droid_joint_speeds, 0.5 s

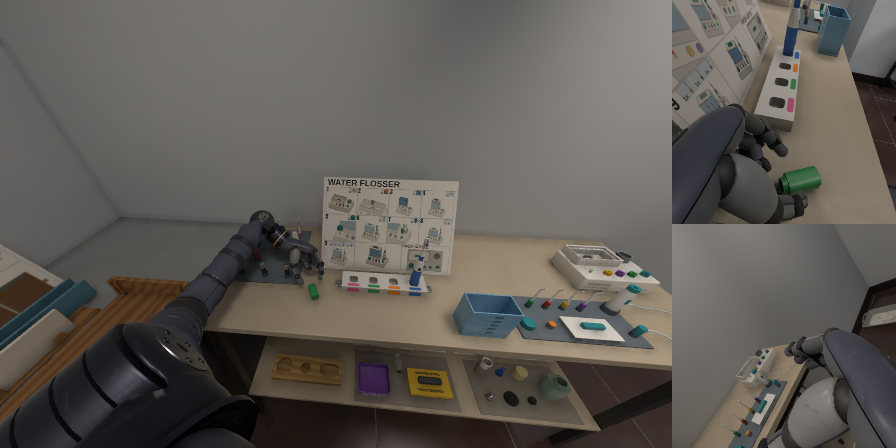R joints -36 32 77 129 99 -57 54, 338 -470 290, 71 67 -21, 69 -72 3, 96, tips 15 -12 123, 21 106 124, 4 106 125, -13 107 122, -28 104 102. L joints 15 46 8 78 99 -99 -23, 440 371 47, -41 -58 -71, -82 58 0, 24, tips 16 -19 124, 15 -74 125, 7 -43 74, -10 -40 66, -21 -39 59. Torso joints 640. Base. Head 36 36. Camera 121 51 567, 66 47 -59, 58 -81 0

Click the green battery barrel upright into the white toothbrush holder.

[0.00, 0.00, 0.00, 0.00, 0.00, 0.00, 0.00, 0.00, 0.000, 0.000, 0.000, 0.000, 0.000, 0.000, 0.000, 0.000, 0.000, 0.000, 0.000, 0.000, 0.000, 0.000, 0.000, -0.08, -0.05, 0.00, -0.02, -0.05, 0.07, -0.08, 0.75, 0.000, 0.000, 0.000, 0.000, 0.000, 0.000, 0.000, 0.000, 0.000, 0.000, 0.000, 0.000, 0.000, 0.000, 0.000, 0.000, 0.000, 0.000, 0.000, 0.00, 0.00]
